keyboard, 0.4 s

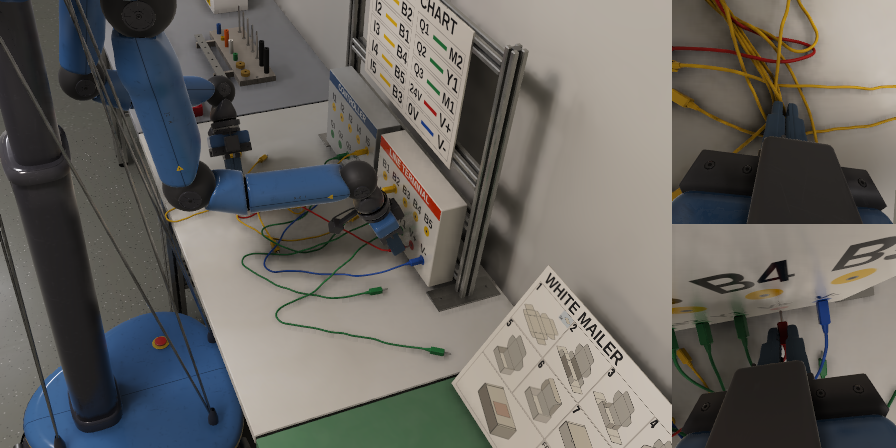R 182 1105 1243, 42 89 17, 38 0 -93, 11. L -182 1158 1504, 21 80 -56, -94 0 -35, 5. Base. Camera 1182, 3 65 76, 100 -5 0

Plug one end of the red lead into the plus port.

R> d9 r1 w4 x11 L> x5
